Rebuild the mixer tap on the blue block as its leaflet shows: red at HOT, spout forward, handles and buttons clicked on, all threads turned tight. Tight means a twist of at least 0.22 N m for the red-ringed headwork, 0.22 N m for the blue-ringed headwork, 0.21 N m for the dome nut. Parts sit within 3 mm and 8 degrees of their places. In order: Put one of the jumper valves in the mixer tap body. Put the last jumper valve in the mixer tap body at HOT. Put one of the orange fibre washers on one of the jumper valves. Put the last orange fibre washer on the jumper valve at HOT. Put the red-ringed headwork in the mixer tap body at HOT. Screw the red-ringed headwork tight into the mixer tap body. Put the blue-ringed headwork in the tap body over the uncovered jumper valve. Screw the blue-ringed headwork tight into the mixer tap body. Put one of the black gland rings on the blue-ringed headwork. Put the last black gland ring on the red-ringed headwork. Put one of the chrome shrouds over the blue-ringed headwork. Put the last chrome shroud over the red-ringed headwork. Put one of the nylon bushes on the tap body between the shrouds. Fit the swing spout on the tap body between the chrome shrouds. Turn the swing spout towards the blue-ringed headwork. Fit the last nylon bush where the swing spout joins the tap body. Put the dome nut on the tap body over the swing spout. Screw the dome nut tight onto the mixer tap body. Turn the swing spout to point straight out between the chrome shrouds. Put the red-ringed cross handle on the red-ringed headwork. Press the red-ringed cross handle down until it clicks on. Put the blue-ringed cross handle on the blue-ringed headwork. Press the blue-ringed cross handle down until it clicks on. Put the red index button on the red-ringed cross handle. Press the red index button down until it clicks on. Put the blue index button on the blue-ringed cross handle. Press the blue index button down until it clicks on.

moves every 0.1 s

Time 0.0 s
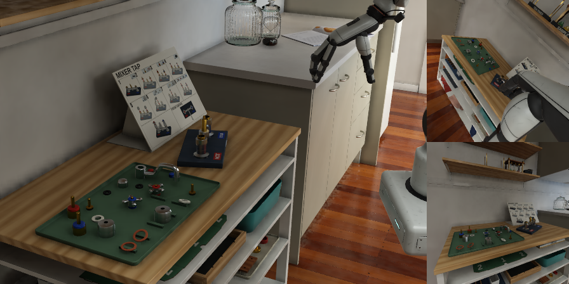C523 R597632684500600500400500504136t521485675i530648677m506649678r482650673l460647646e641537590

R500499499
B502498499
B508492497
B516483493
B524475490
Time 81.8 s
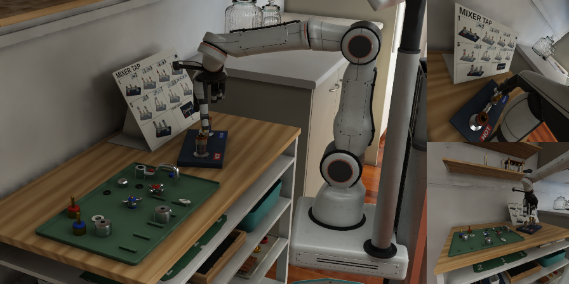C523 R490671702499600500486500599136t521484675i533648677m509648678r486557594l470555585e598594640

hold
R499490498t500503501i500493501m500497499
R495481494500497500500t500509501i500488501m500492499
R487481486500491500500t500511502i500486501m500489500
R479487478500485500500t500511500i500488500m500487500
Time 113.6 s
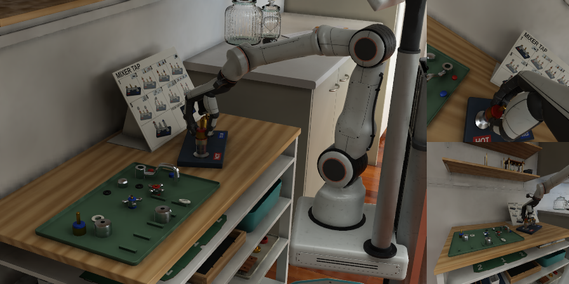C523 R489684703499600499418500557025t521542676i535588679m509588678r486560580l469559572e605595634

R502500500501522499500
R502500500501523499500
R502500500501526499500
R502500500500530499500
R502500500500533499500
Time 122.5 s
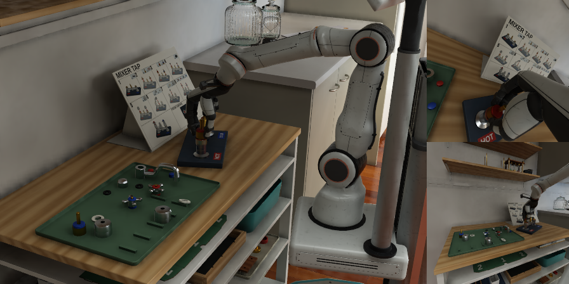C523 R489685703499600499438500579026t521541676i534589678m509588678r486560580l469560572e604594636

R502498500501532499500
R502499500501537499500
R501499500501542499500
R501499499501546499500
R501499499500547498500
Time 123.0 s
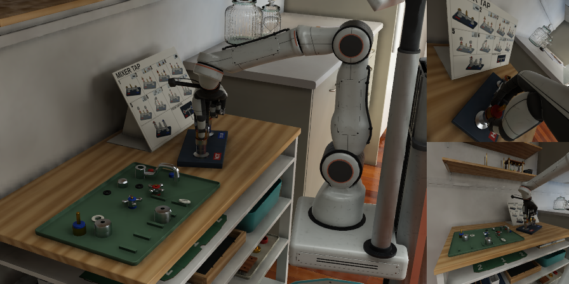C523 R490685703498600501506500600026t522541676i534589678m509587677r486560580l469560572e591594642

R501499499499547498500
R501499499499546499500t499514496i499489496m500494498r499501500
R501499499500545499500
R501499499499544499500
R501499499499542499500
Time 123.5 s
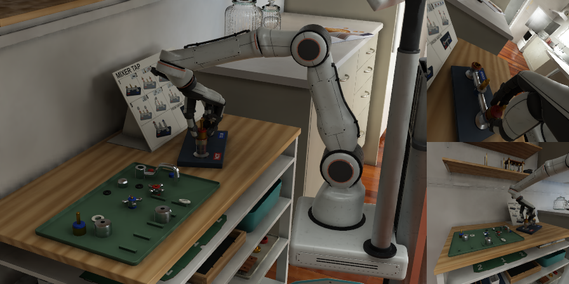C523 R490685703499600502580500560025t521540676i535588678m509587678r485561580l469560572e565600650

R501499499499539499500
R500499499499529499500
R500499499499515500500
hold
hold
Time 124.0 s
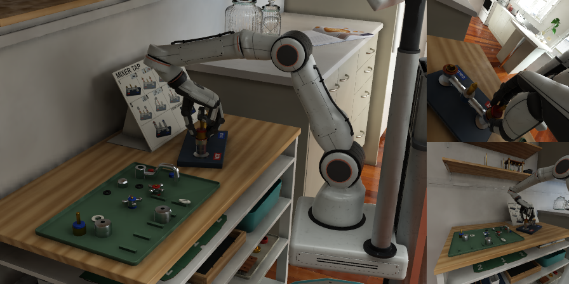C523 R490685703500600502598500519025t520541676i535588678m509588678r485561580l469560572e555605656

Rt502512497i498492498m499494498
Rt501504499i499497499m500498499
R501499499500497500500t500499500i500501500m500501500
R501499499500493500500i500501500
R502499499500481500500t499498500i500501500m500502500
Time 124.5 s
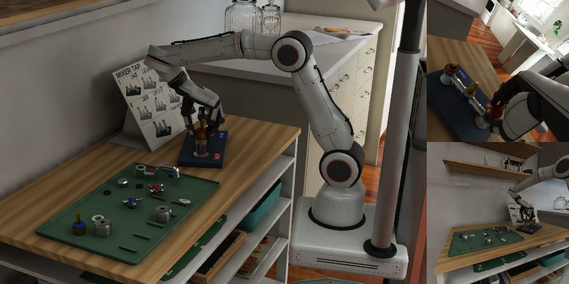C523 R490685702500600501597500524029t521539676i535590678m509589678r485561580l469560572e555604655

R502499500500469500500t499498500i500501500m500502500
R501498500500461500500t499496500i500503500m500504500
R501498500500458500500t500496500
R502498500500455500500t500498500i500504500m500504500r500499502l500499502
R502499501500454501500t501502500i499503500m500503500r500498506l500500504
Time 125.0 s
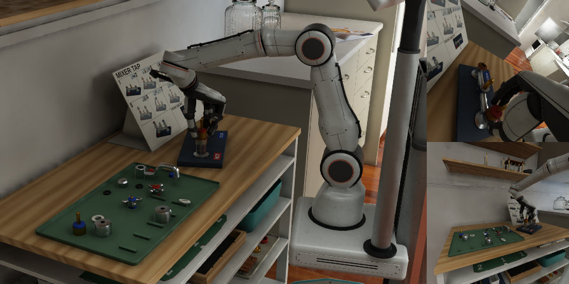C523 R490685703500600500558500581037t520535676i535593678m509594678r485560580l468560573e572597647

R501499500500452501500r501498505l500498505
R501499500500453501500t501502500r500498509l502497508
R501499500500452501500l502497505
R501499500500454502500r500499506l501498504
R501498500501459502500r500500503l500500503
